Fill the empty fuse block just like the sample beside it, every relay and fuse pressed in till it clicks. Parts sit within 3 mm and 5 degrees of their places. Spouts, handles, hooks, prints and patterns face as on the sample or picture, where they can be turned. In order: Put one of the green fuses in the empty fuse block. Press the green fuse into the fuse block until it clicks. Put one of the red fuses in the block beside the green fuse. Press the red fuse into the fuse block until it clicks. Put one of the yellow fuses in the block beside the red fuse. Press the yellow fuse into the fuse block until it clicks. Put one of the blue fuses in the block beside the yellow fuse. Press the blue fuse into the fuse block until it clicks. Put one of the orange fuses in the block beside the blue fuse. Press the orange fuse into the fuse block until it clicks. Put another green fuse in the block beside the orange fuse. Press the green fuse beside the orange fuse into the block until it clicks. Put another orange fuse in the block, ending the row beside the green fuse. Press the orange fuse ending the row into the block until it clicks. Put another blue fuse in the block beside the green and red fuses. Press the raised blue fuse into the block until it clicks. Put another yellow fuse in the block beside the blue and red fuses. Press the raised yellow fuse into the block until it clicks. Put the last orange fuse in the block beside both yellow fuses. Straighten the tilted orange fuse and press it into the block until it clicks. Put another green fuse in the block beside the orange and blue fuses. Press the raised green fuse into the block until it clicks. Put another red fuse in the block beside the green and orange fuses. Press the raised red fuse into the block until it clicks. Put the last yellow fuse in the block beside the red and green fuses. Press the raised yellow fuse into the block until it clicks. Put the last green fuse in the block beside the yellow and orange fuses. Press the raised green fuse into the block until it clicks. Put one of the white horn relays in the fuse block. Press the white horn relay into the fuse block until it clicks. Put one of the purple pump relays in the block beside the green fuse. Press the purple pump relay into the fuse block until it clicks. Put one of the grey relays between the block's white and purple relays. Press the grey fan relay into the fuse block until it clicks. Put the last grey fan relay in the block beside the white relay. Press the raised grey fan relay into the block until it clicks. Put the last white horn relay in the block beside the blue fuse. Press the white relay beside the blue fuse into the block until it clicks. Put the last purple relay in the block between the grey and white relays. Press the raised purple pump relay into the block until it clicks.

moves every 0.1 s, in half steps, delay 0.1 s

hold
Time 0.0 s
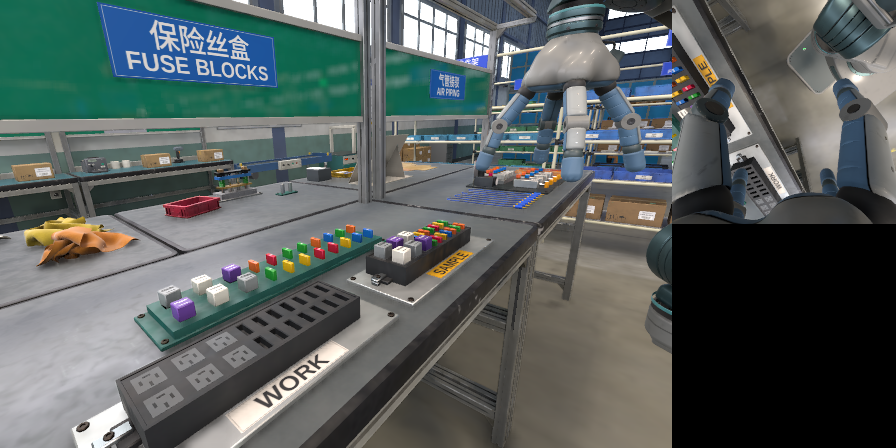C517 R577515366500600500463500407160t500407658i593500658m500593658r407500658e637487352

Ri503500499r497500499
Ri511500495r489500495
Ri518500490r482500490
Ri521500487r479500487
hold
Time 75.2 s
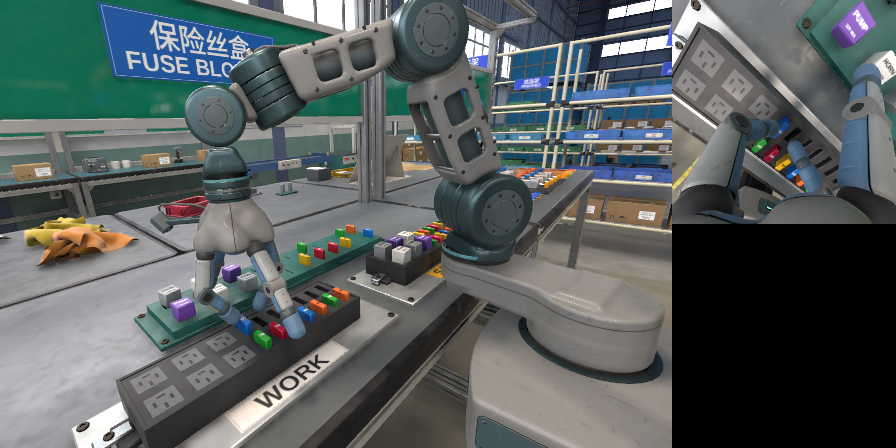C517 R465561353501600498569501573024t500478657i615500646m500521657r383500644e531473370

R506506506i506500495r494500495
R500516500i507500494
R500520500r497500497
R502528501
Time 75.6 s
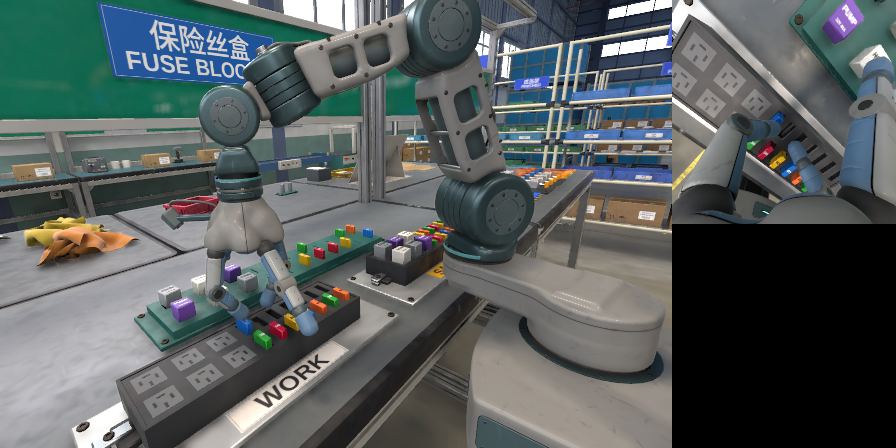C517 R465562354499600499569501573021t500481656i623500639m500521657r377500639e532472370

R502534501t500497501
R501530503t500496502
Rt500494503
Rt500492504
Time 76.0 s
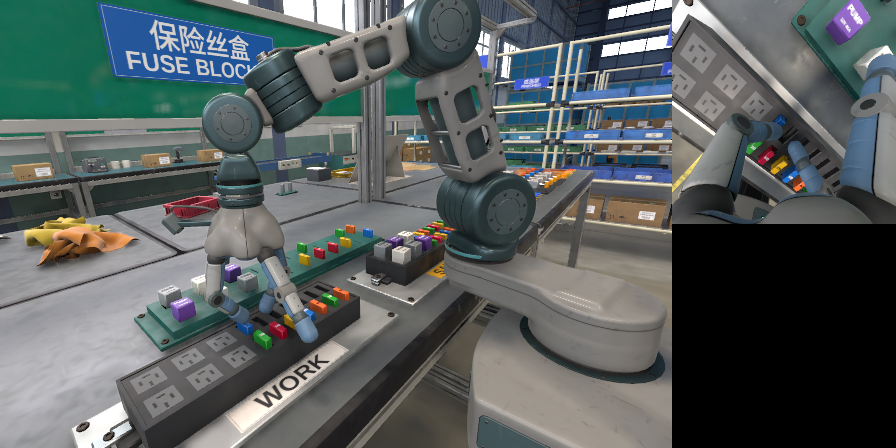C517 R465564354498600499569503573019t500483654i624500638m500521657r376500639e532472370

Rt500491505
hold
R505512504t500490506
R505492504t500489506
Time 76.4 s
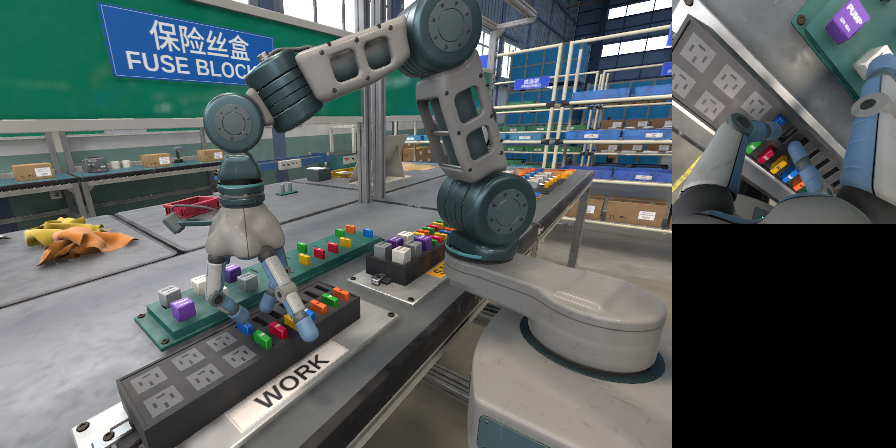C517 R465563354498600499569503573021t500481656i624500638m500521657r376500639e532472370

R503474514t500490505
R504456531
R511454559t500504498
R516470585t500506497
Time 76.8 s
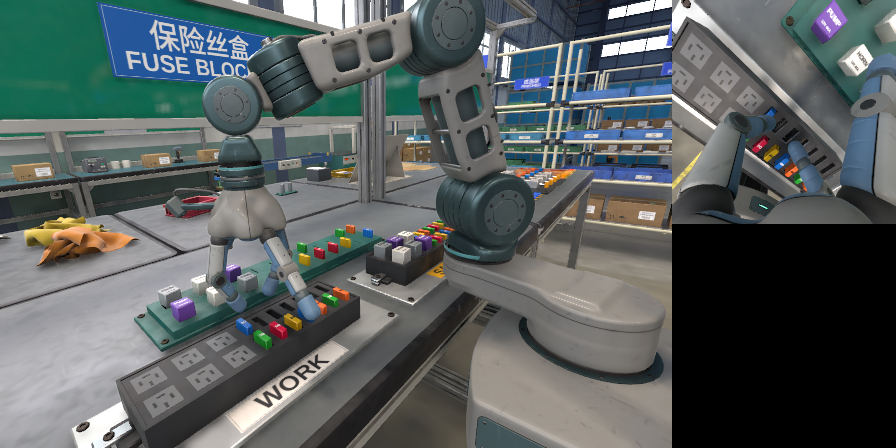C517 R467556361499600500569501573030t500473660i624500638m500521657r376500639e536471373

R517486600t500506497
R518496604
R520498605
R520500605
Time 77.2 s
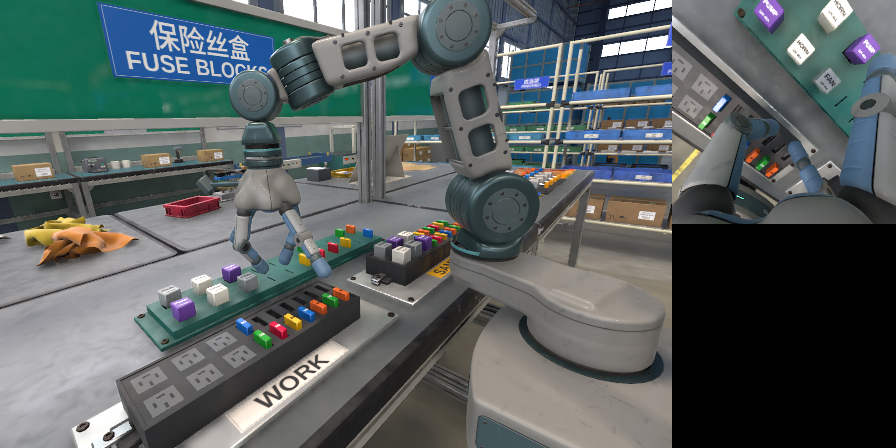C517 R470554380500600499569501573024t500478657i624500638m500521657r376500639e540471378

R520500605
R518500604
R518504604
R518508602e503512539
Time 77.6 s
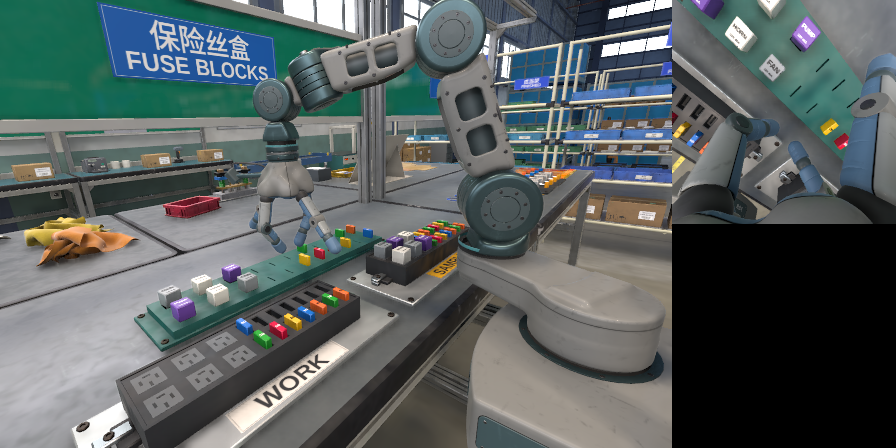C517 R474554402500600499569501573024t500478657i624500638m500521657r376500639e543471385

R516520591e499514538
R512538572e493514531
R506548547e489514524
R503546522
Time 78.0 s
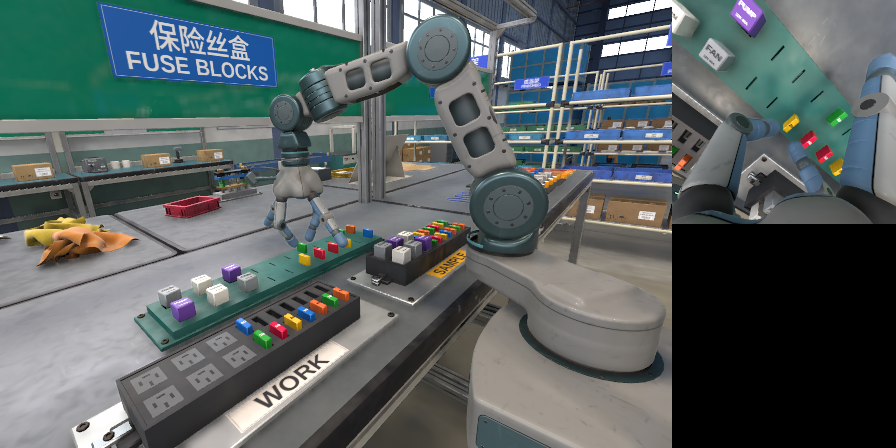C517 R477561420500600499569501573024t500478657i624500638m500521657r376500639e541475394

R504532508
R500516500
hold
hold
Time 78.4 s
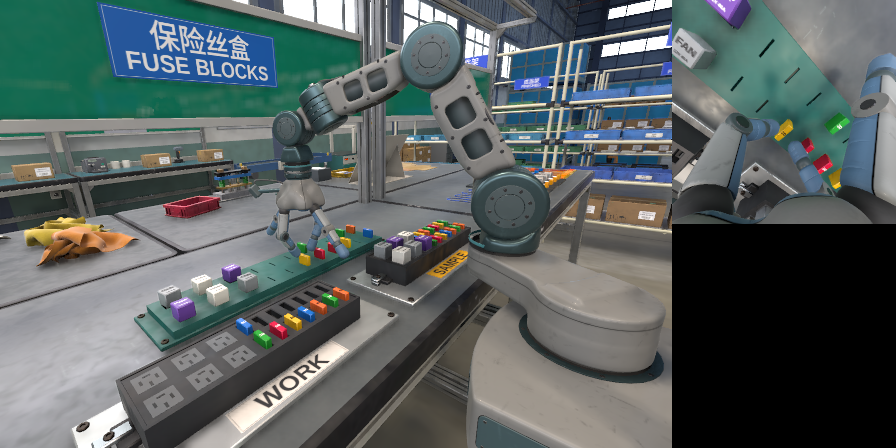C517 R478566421500600500569500573024t500478657i624500638m500521657r376500639e540476395

hold
R501510498t500505500m500495500
R500520500
R502520501t500505500m500495500
R500514500t500505500m500495500
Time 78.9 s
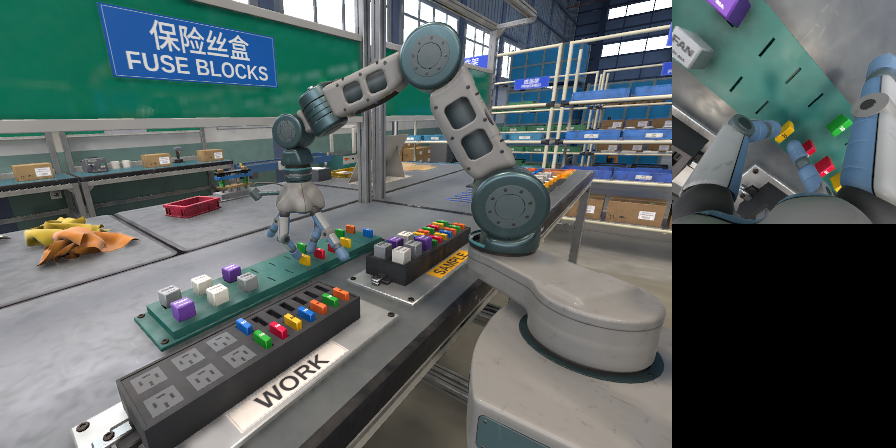C517 R478568421500600500569500573016t500483657i624500638m500517657r376500639e540476395

Rt500505500m500495500
Rt500505500m500495500
R500498500t500505500m500495500
R500494500t500502498m500496497
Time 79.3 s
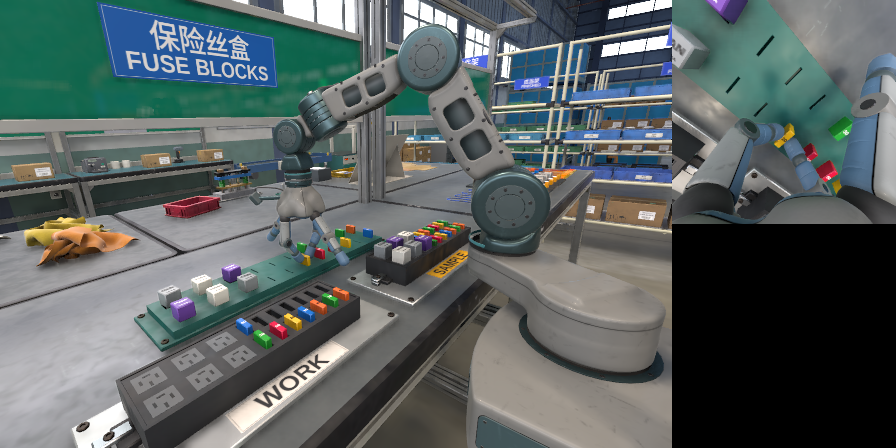C517 R478569421500600500569500573007t500487658i624500638m500514658r376500639e539476396

R500478500t500506496i497500502m500490494r502500502
R499458497t500509494i493500506m500484490r506500505
R497444478r507500506
R493444455i493500505r507500505
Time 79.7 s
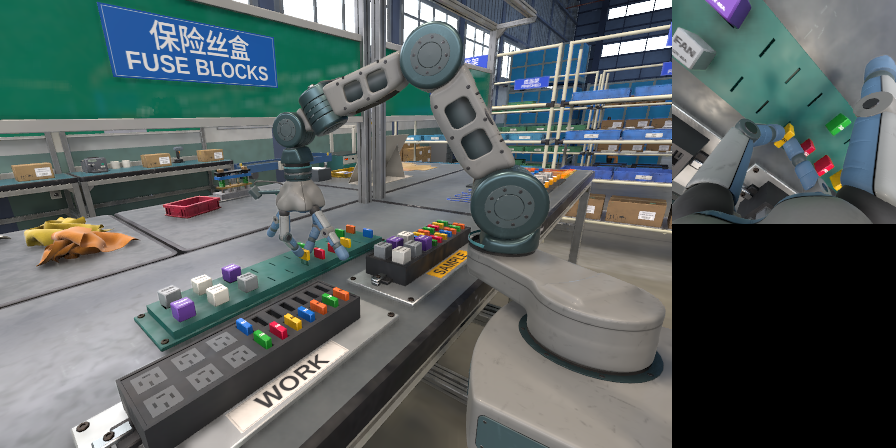C517 R478563421499600500569500572004t500489657i620500642m500512657r380500642e542474394

R487458423i493500505r507500505
R485476401i493500505r507500505
R483492389i493500505r507500505
R481498387i493500505r507500505
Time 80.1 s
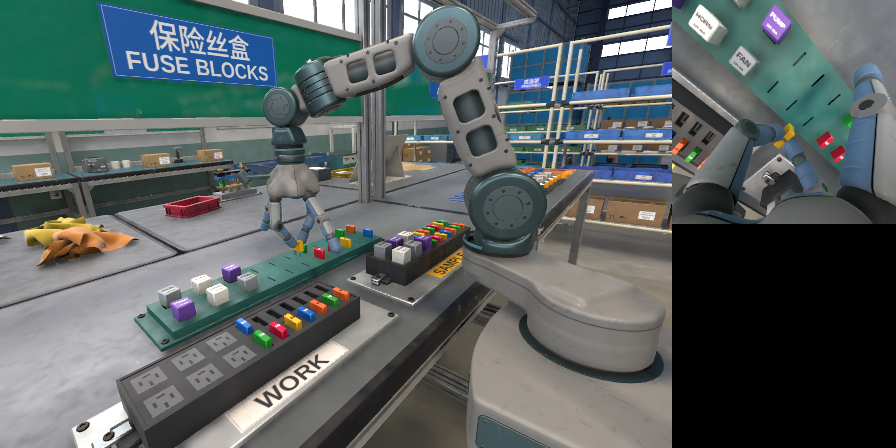C517 R475555403499600500569500573004t500489657i612500648m500512657r388500648e543471386

R481500387i493500504r507500504
R481500387i493500504r507500504
R481500387
R481500389i494500503r505500503
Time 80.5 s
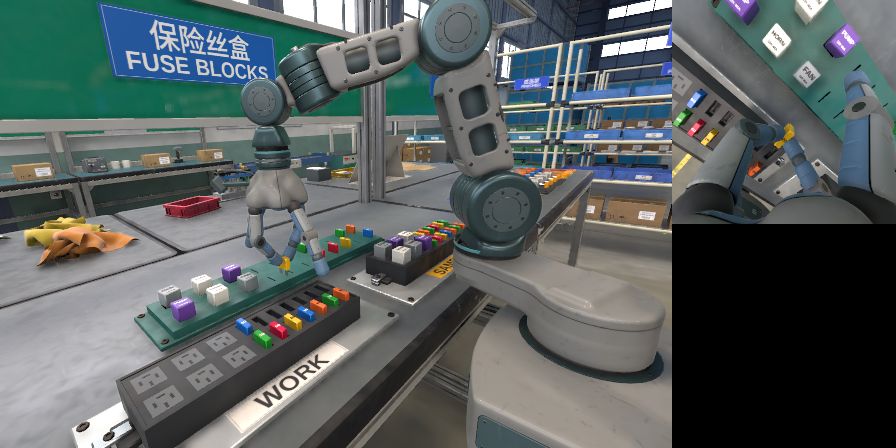C517 R471556382500600500569500572004t500489657i604500653m500512657r396500653e541470380

R481504393
R483510405e472508471
R488516432
R496520464
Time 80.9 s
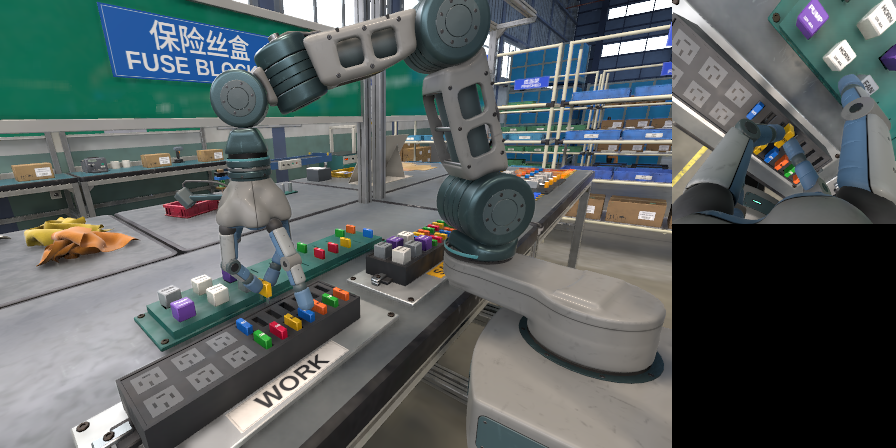C517 R467557358500600500569500573004t500489657i599500655m500512657r400500655e534471371

R498516487
hold
hold
hold
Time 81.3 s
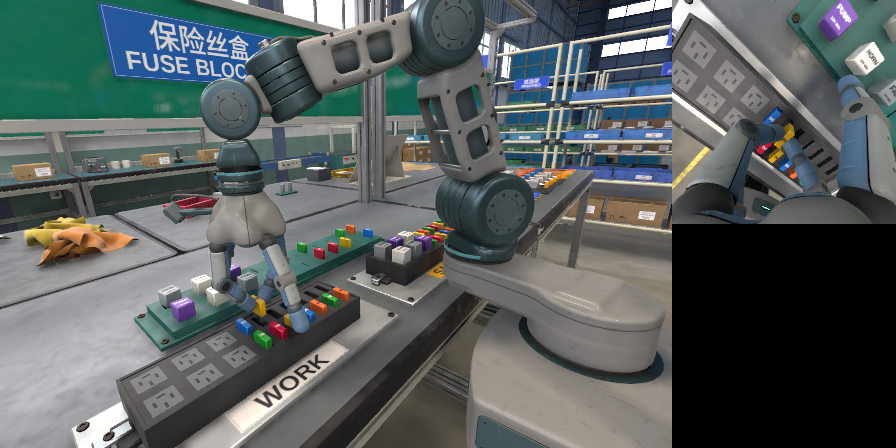C517 R466560355500600500569500573004t500489657i599500655m500512657r401500655e533472371

hold
R500512500501500498500
R500524500
R500530500
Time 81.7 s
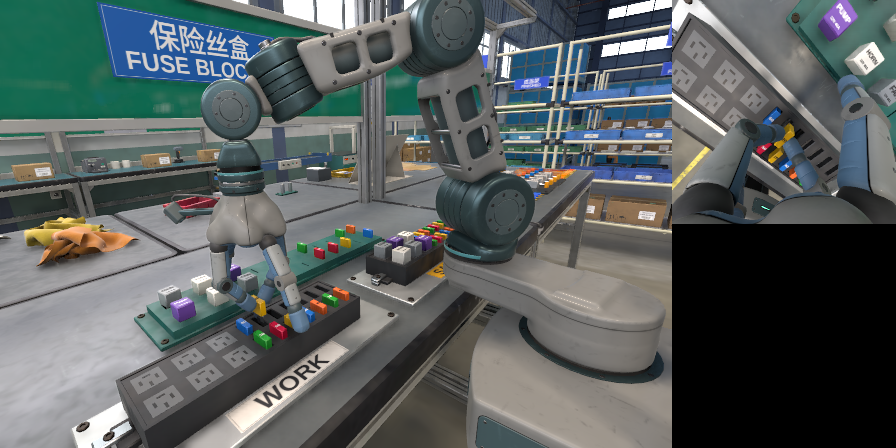C517 R467561355501600500569500573004t500489657i599500655m500512657r401500655e532472370

R502526501
R502516501
hold
hold
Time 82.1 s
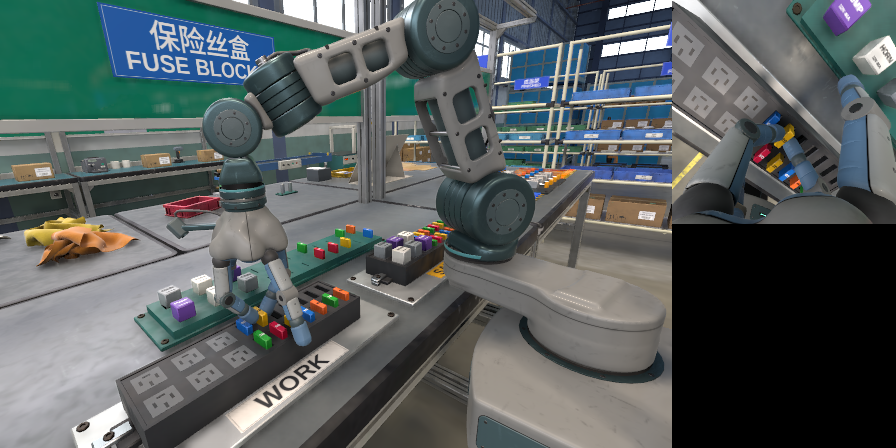C517 R467565355500600500569500573004t500489656i599500655m500512657r401500655e531473370

hold
R500502500t500504498m500493496
R500500500t500501500m500501500
R500498500t500498500m500502500
R500494500t500496500m500503500
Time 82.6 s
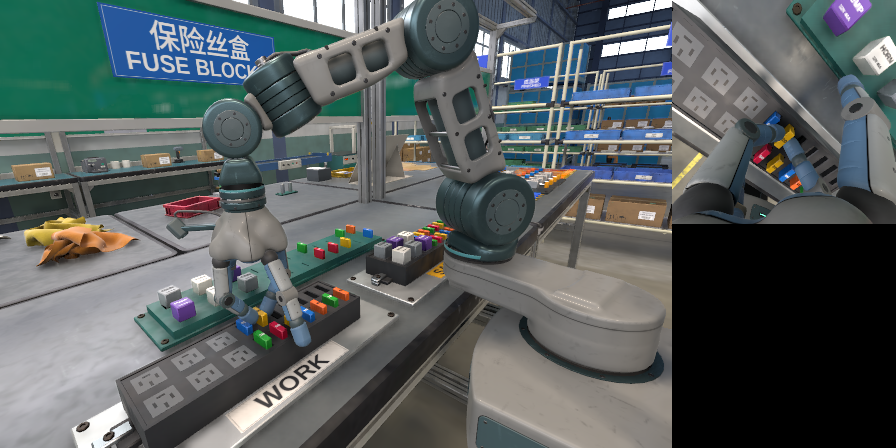C517 R467565355501600500569500573006t500488657i599500655m500514657r401500655e531473370

R501486503t500491500i507500496m500507500r493500496
R504478506t500490500i515500491m500507500r486500492
R515478516t500494500i518500489r482500488
R525484524t500498501i517500489r484500488
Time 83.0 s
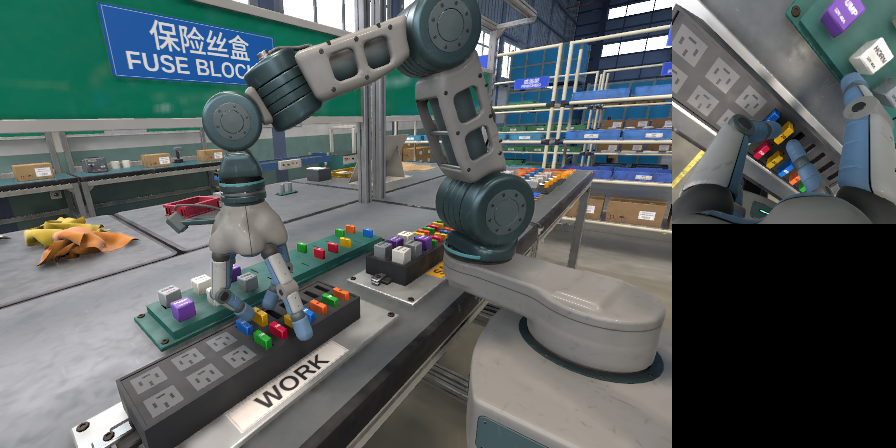C517 R467562356500600500569500573020t500480657i605500652m500519657r394500652e533472371

R518496519i511500491r489500491
R505506508i507500494
R500516500500500500500r496500496
R500522500i502500498
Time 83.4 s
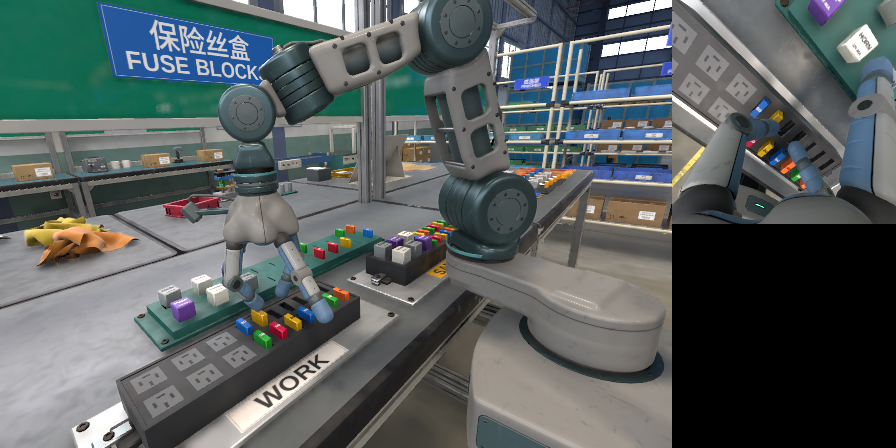C517 R470561359500600500569500573025t500478658i622500640m500522657r379500641e536471373

R502528501
R502532501i501500499
R504528501t500497502
Rt500495503
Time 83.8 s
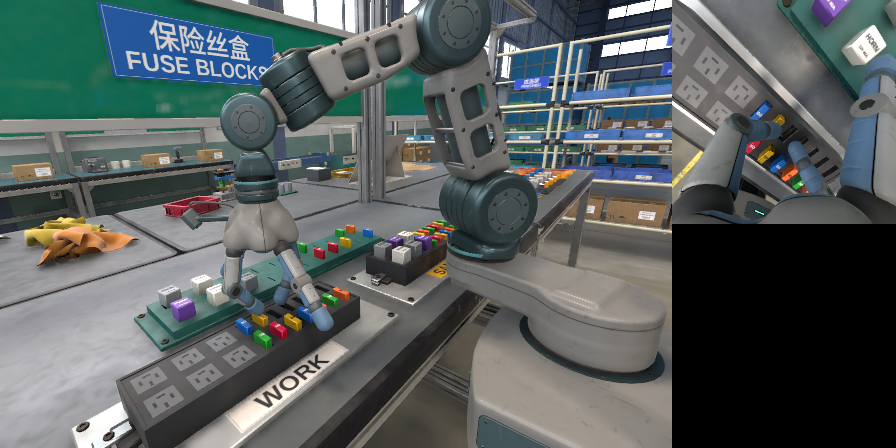C517 R470563358499600499569502573020t500482655i623500639m500522657r376500638e536471373

Rt500493504
R505522504
Rt500492505
R505512504t500491505
R506490506t500490506
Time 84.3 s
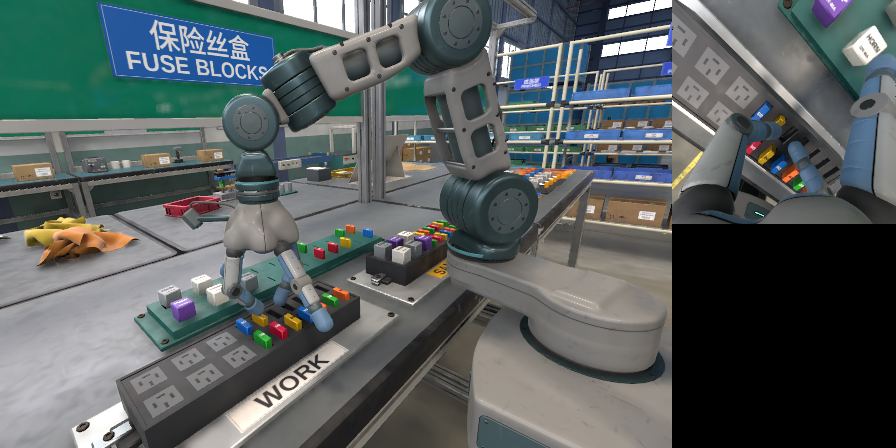C517 R470563359498600499569502573021t500482655i624500639m500522657r376500638e536471373

R508472520t500491505
R513458541t500496502
R522462568t500504498
R529476591t500505497
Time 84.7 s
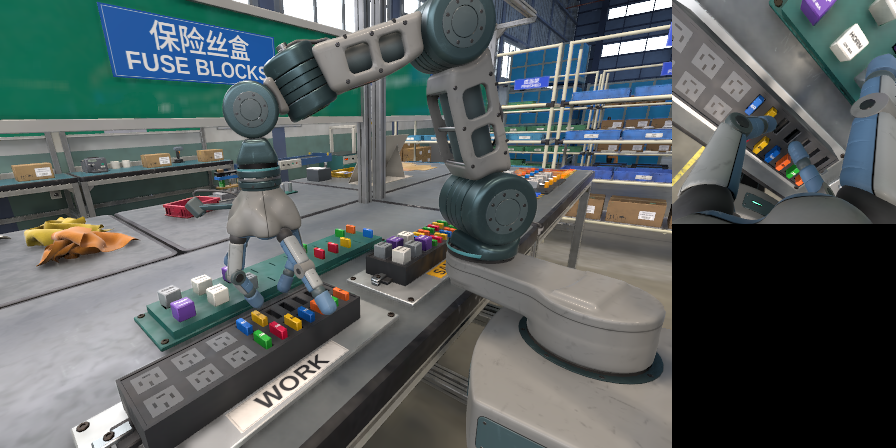C517 R472557365500600500569500573030t500473661i624500639m500522657r376500638e541470376

R531490603t500504497
R533496608t500502499
R534500606
R534500606
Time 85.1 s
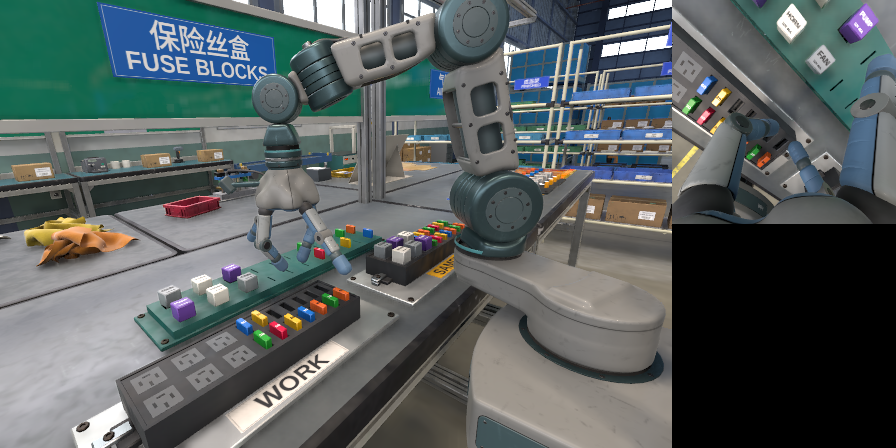C517 R478555384500600500569500573025t500478657i624500639m500522657r376500638e547469381

R534500606
R533500608e521506535
R533500608
R534500606
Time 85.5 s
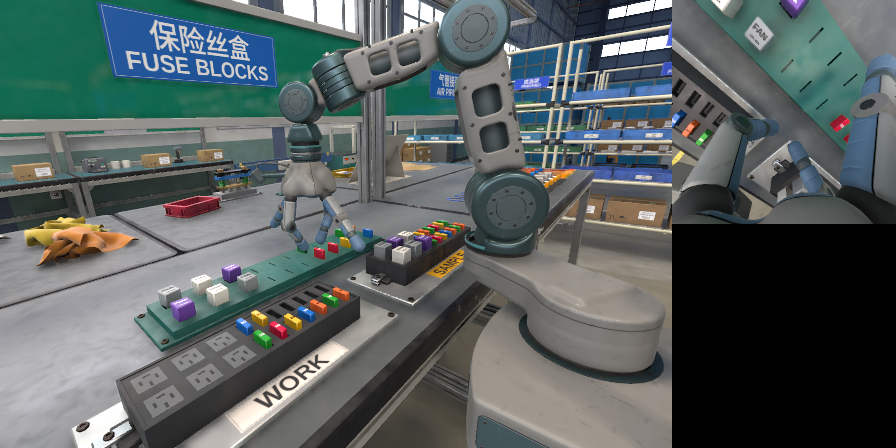C517 R486555409500600500569500573024t500478658i624500639m500522657r376500638e553470389

R532500605
R532500605
R533502608
R534502606
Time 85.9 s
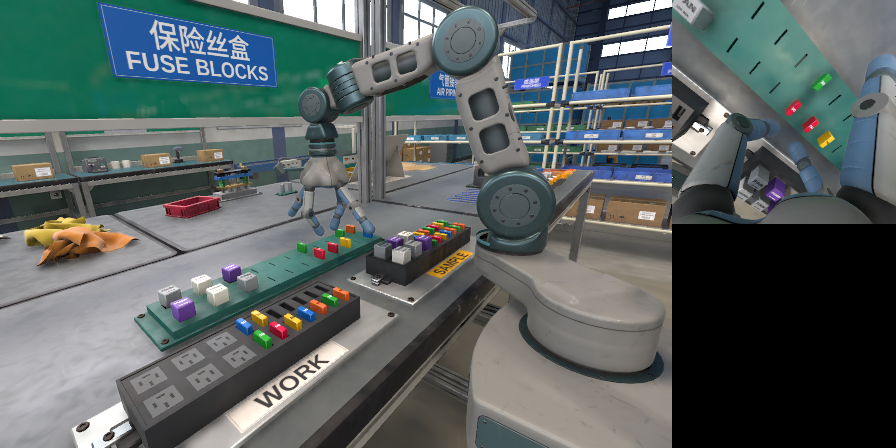C517 R493555429500600500569500573024t500478658i624500639m500522657r376500638e553472395

R532500605
R532500605
R533502608
R534504606
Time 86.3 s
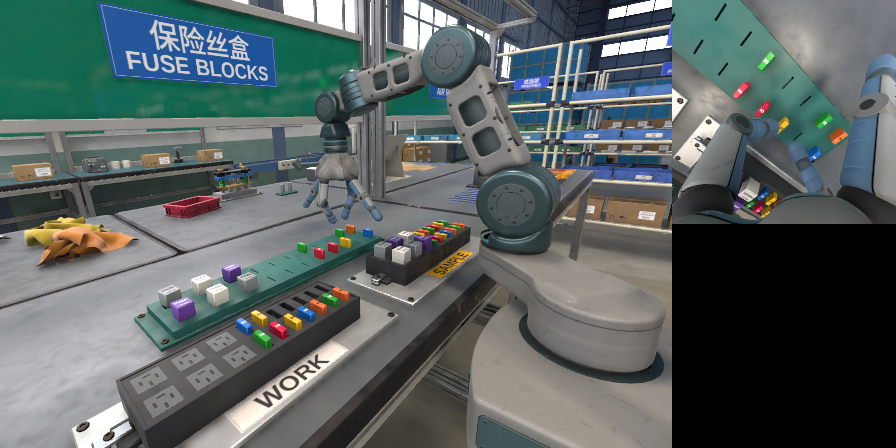C517 R501555454500600499569500573024t500478658i624500639m500522657r376500638e552477408

R529516596
R525532579e497536550
R516544555
R509544529
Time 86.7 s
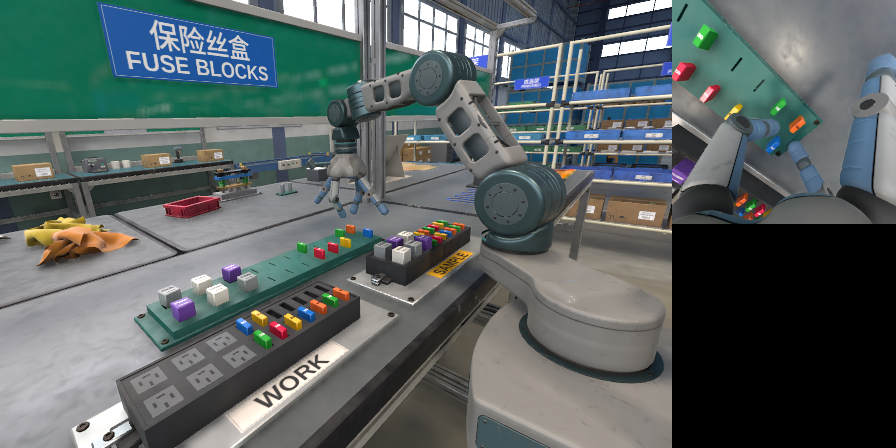C517 R506558471500600499569500573024t500478658i624500638m500522657r376500638e551482416

R500534511
hold
hold
hold
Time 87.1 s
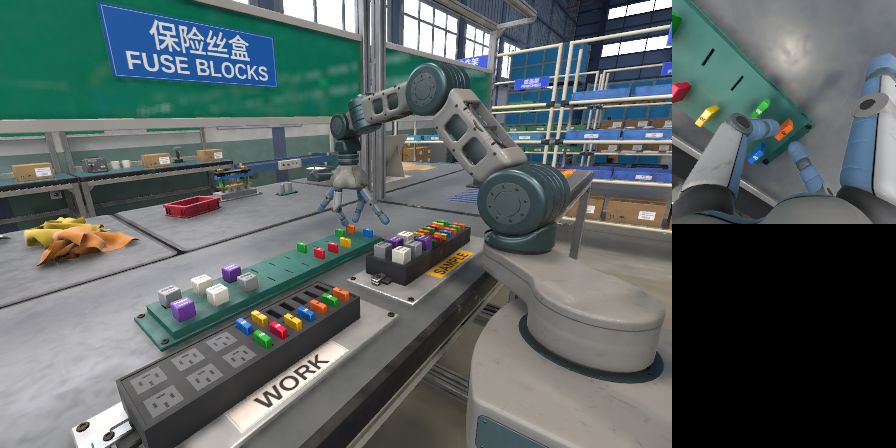C517 R507565476500600500569500573024t500478658i624500638m500522657r376500638e550485420

hold
hold
hold
R501512498t500506500m500496501
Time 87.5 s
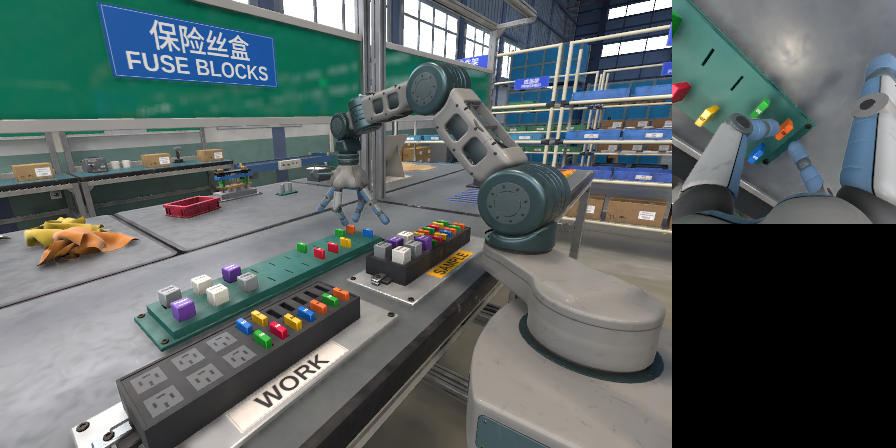C517 R507565475500600500569500573024t500478658i624500638m500522657r376500638e550485420

R501524498
R500522500t500506500m500495500
R499512502t500506500m500494500
Rt500506500m500494500
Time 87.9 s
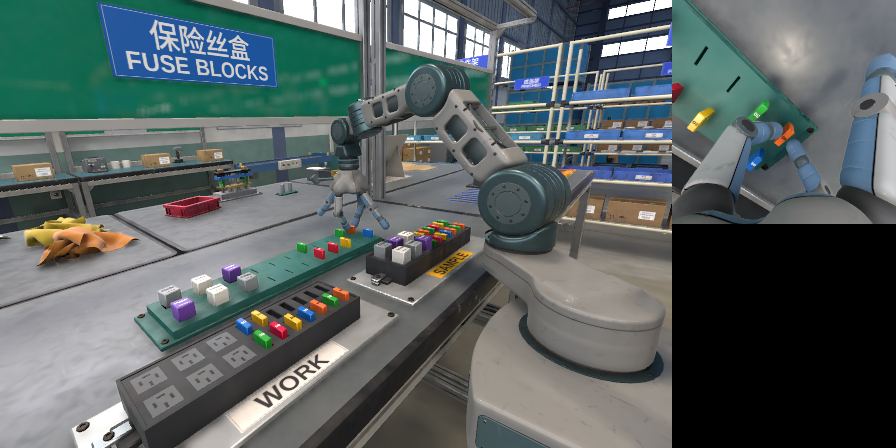C517 R507569475500600500569500572011t500486658i624500638m500516658r376500638e550486420

Rt500506500m500494500
Rt500502499m500498499
R501496498t500505497i499500501m500492496r501500501
R501480498t500508495i496500504m500486492r504500504
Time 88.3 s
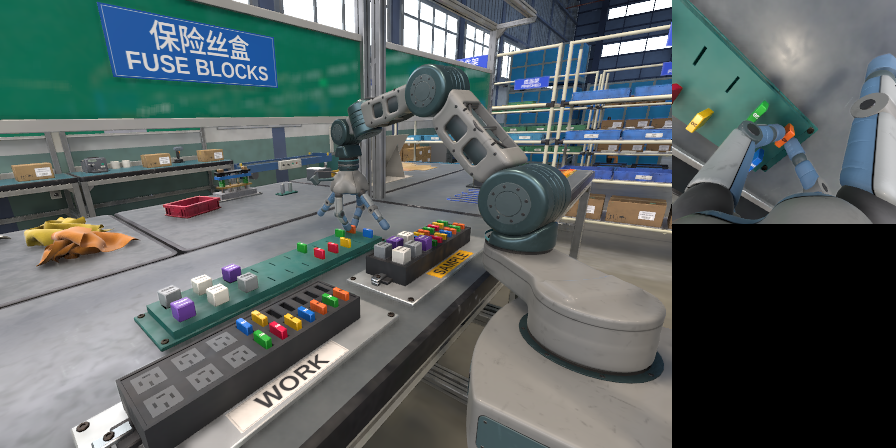C517 R507569475500600500569500573007t500489658i624500639m500514659r376500638e550486420

R499460497500498500500t500510494i493500506m500483490r507500506
R493446483500490500500i493500506m500484491r507500506
R488444462500476500500t500510495i493500505m500484491r507500505
R480456433500454500500i493500505r507500505
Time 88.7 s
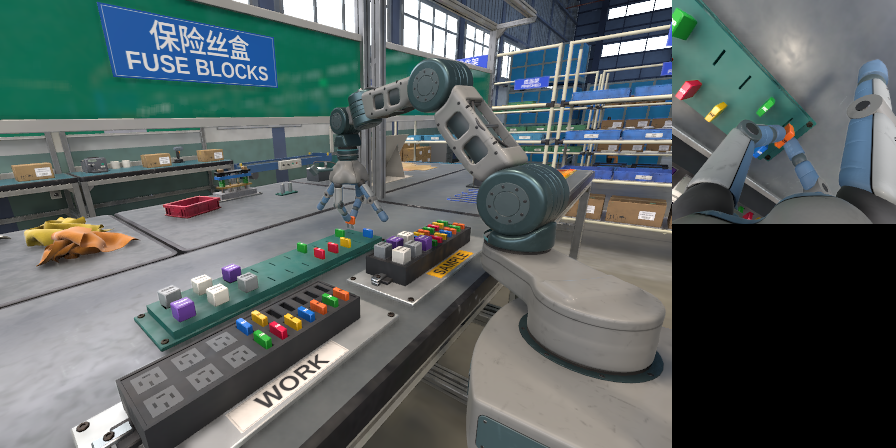C517 R507561473500600500565500576004t500490657i617500644m500513657r383500644e551484418

R473474409500436500500i493500505r507500505
R469488397498426499500i493500505r507500505
R467496397498420499500i493500505r507500505
R467500397498418499500e513484458
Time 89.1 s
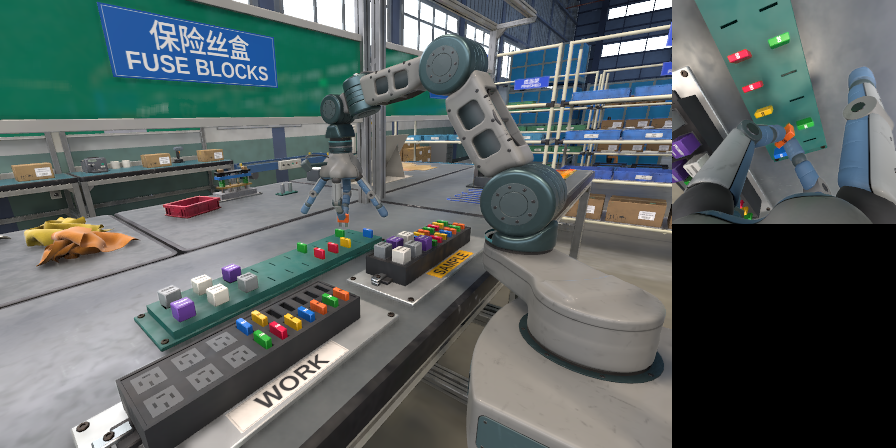C517 R501555454500600500523500597004t500490657i609500650m500513658r391500650e553477408

R468500395500420500500i499500501r502500501e512488462
R470500395500420500500i503500498r498500498
R468500395498418499500
R465500396498418499500r502500501
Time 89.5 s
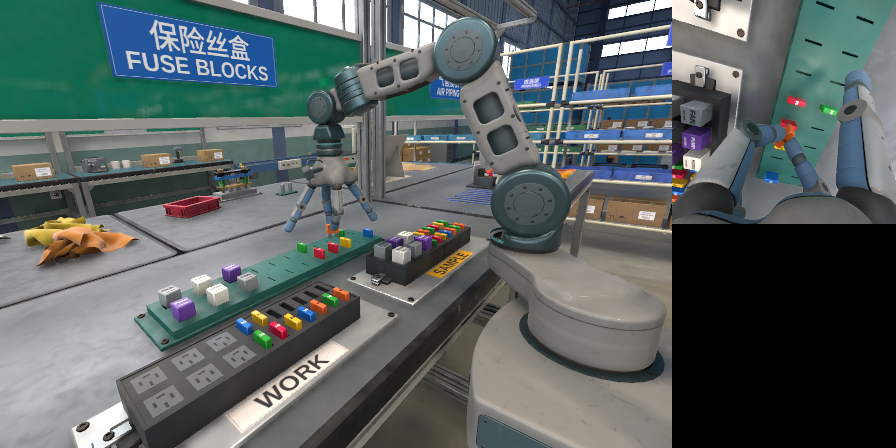C517 R493556429500600501457499590004t500490657i608500651m500513657r393500651e555473396

R468500395498420499500r506500503
R468500395498420499500
R468500395498418499500r505500502
R467500397500418500500r505500502
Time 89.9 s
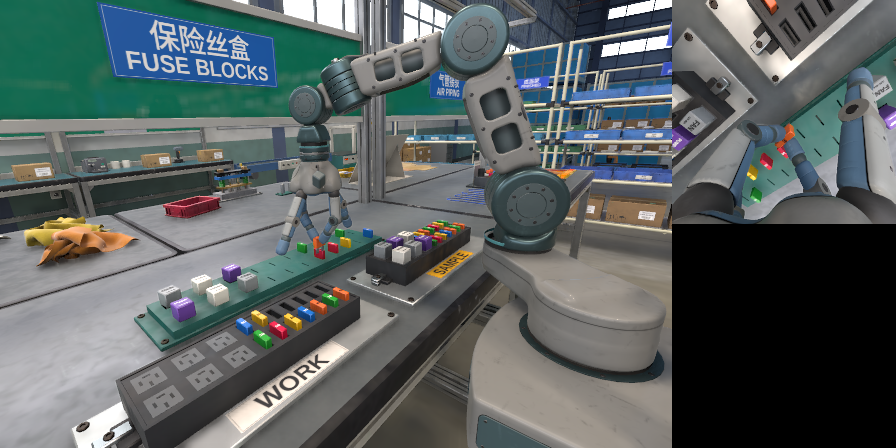C517 R486556407500600500413500550004t500490657i609500651m500513657r399500654e554471389

R467498397500420500500
R468500395498420499500
R468500395498418499500
R467500397500418500500
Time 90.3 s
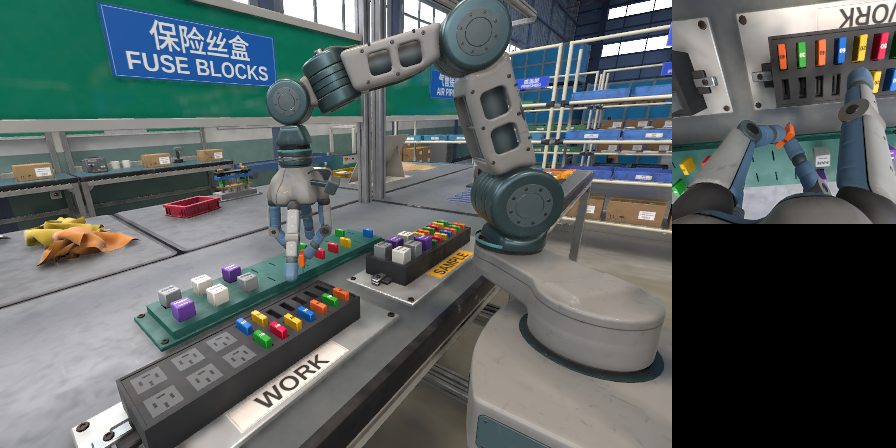C517 R480556387500600500400500500004t500490657i609500651m500513657r402500655e550471385

R467500397500420500500
R470504402498424499500
R472508413498430499500
R481516440499446502500
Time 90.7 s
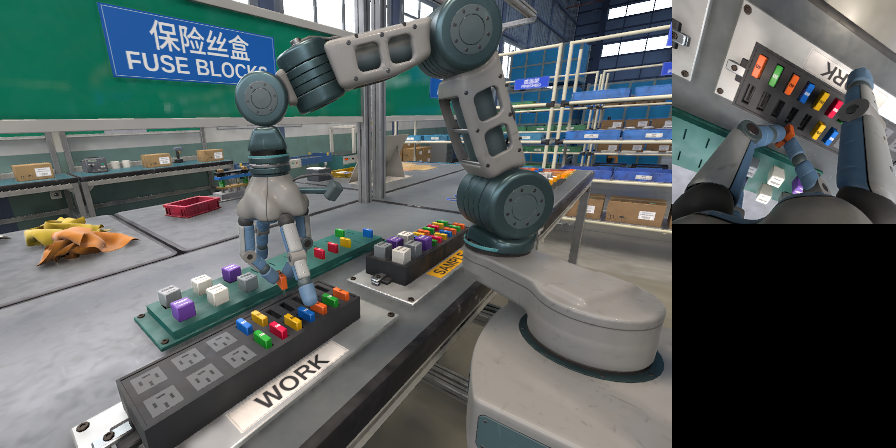C517 R472556364500600500420500440004t500490657i609500651m500513657r402500655e541472377

R491522467499466502500
R498514489500484500500
hold
hold
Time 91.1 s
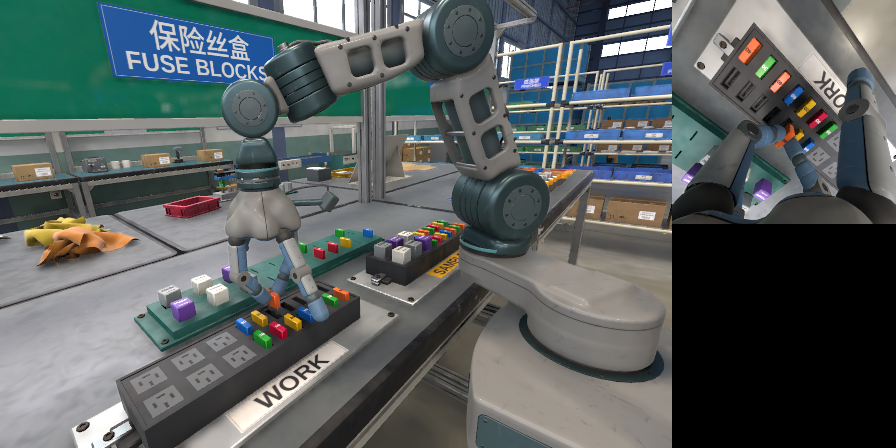C517 R471559360500600500431500428004t500490657i609500651m500513657r402500655e538473375

R501500503
hold
hold
R500514500499498502500
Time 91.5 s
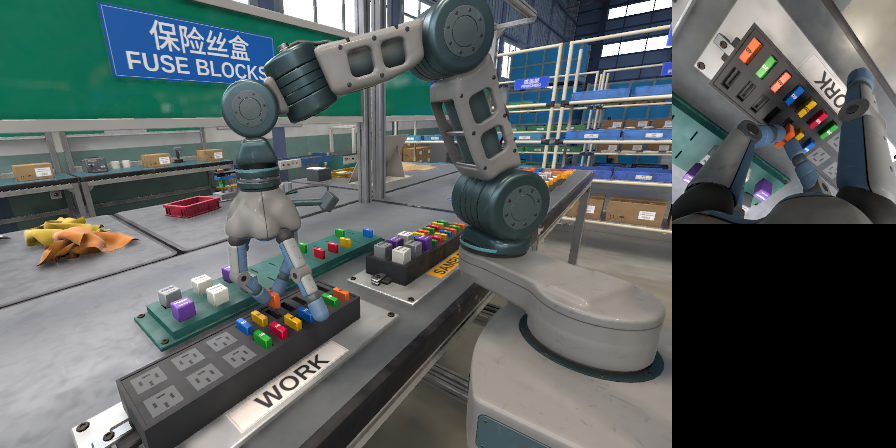C517 R471559360500600500431500428004t500490657i609500651m500513657r402500655e538473375

R500526500499498504500
R502530501e499510502
R500526500
R501518503
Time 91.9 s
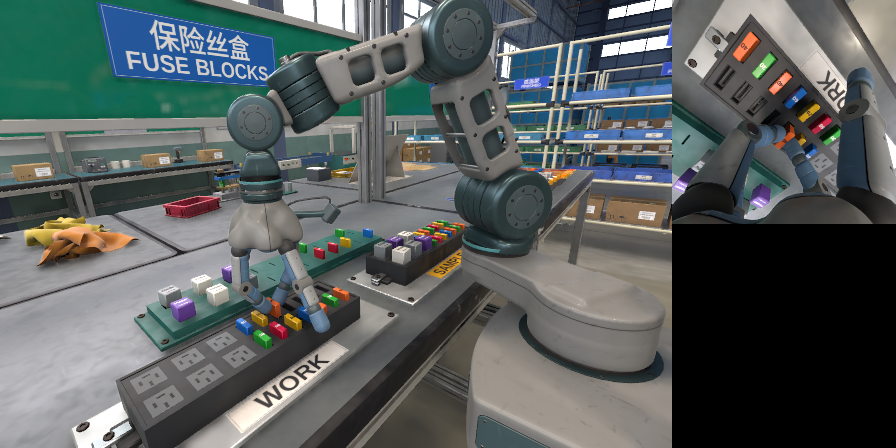C517 R471564360498600500432499427004t500490657i609500651m500513657r402500655e538474375

hold
hold
hold
R499500497t500505497m500492496
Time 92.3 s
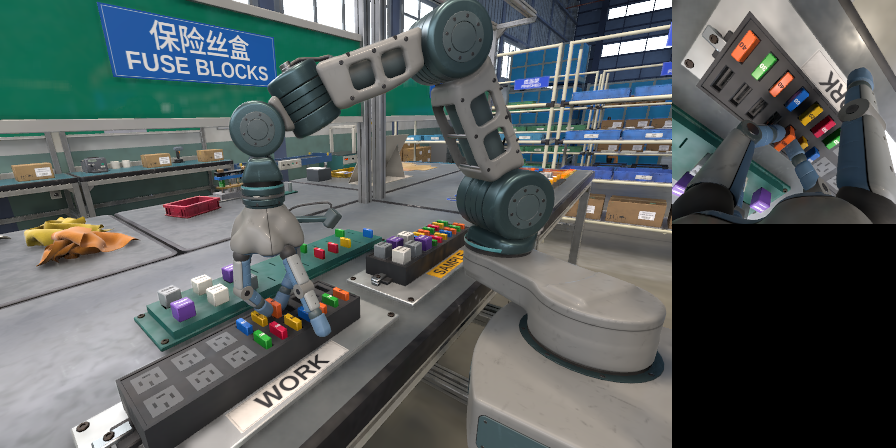C517 R471565360498600500432498427004t500489658i609500651m500512657r402500655e538475375

R499498497t500501500m500501500
R498496499t500498500m500502500
R500494500t500496500m500504500
R500486500t500490499i504500497m500510500r492500496
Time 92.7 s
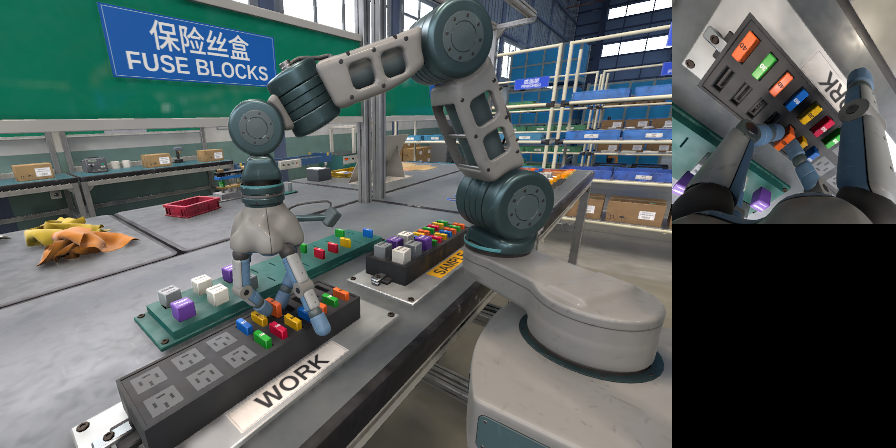C517 R471565360499600500431499427008t500487658i609500651m500514657r402500655e538474375

R503478503t500490499i507500495m500511500r486500492
R514478516501500498500t500494500m500507501r485500491
R523484525t500499500i506500495m500501500r486500491
R517496519501502498500i506500495r490500493
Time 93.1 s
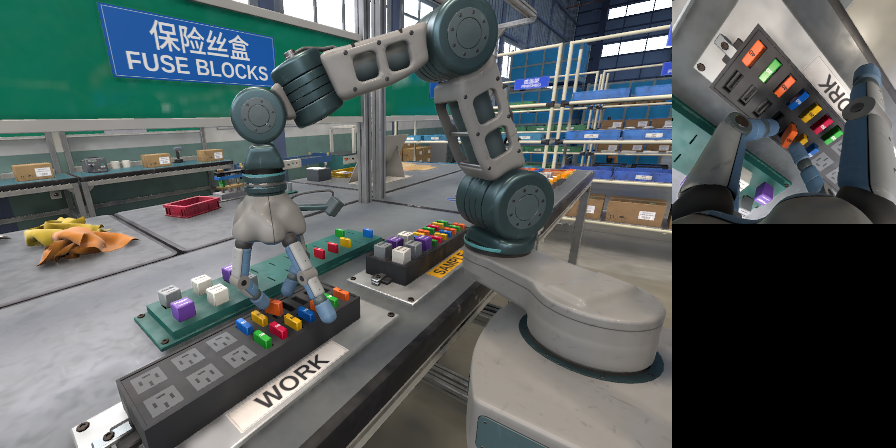C517 R474561363499600500432499427026t500478657i615500646m500523657r387500647e542473376

R506506506i506500495r491500493
R500516500i507500494m500499500r493500494
R500522500
R502524501
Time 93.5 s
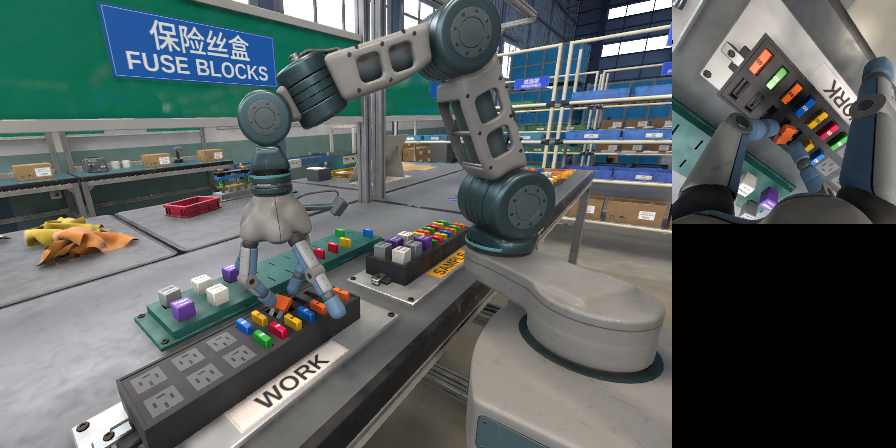C517 R475563364500600500431500428025t500478657i622500640m500522657r378500640e542473377

R500522500
Rr499500499
R500504500
hold
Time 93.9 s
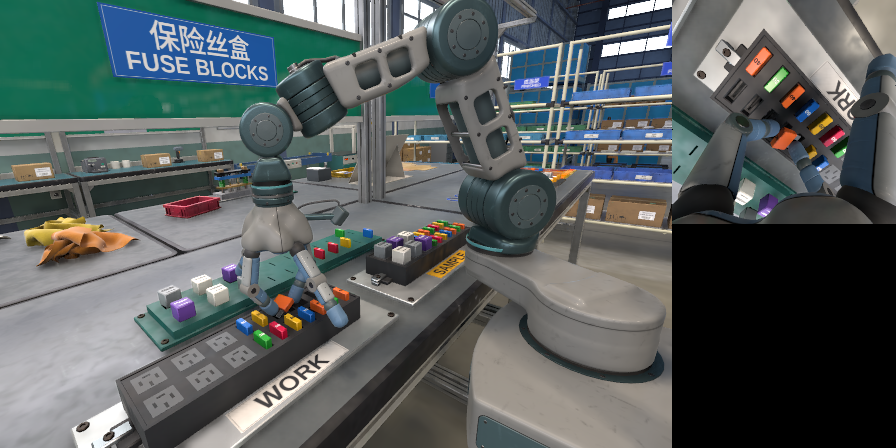C517 R475566364500600500431500428024t500479657i624500638m500522657r376500638e541474376

R500504500
hold
Rt500500501m500499500
R498502499
Rt500499501
R497502497
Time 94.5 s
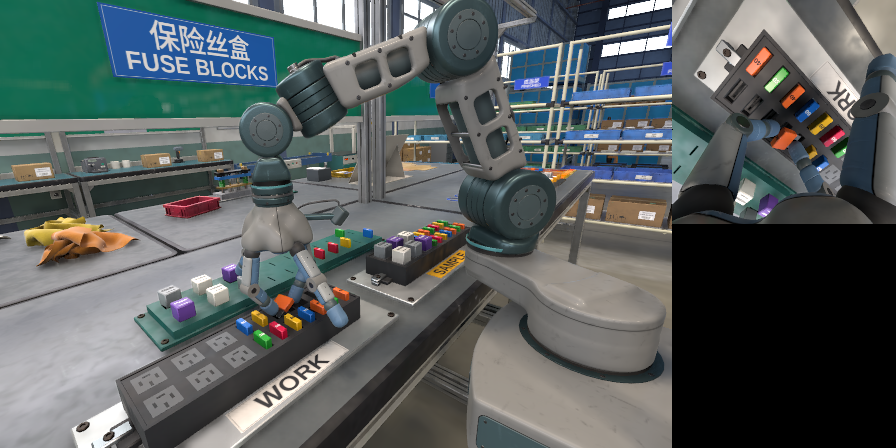C517 R475566364500600500431500428024t500479657i624500638m500522657r376500638e540474376

R497502497
R495502496
hold
R497500497
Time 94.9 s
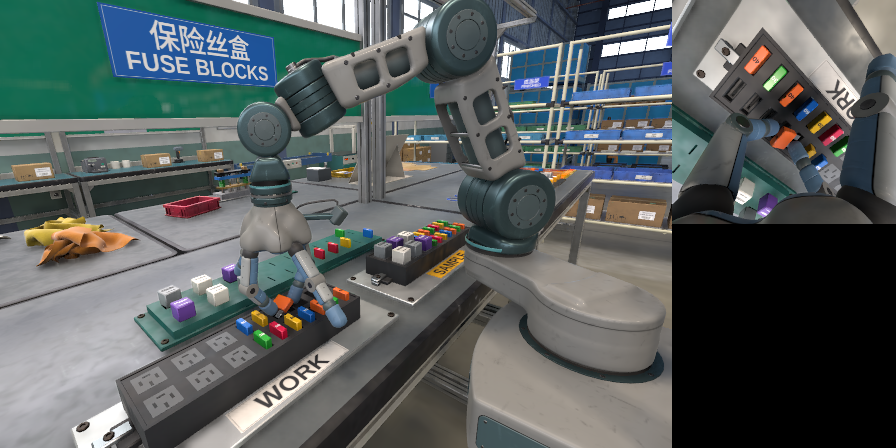C517 R474566363500600500431500428024t500478658i624500638m500521657r376500638e540474376

R497498497t500501500
R497496497
R497494497
R497494497
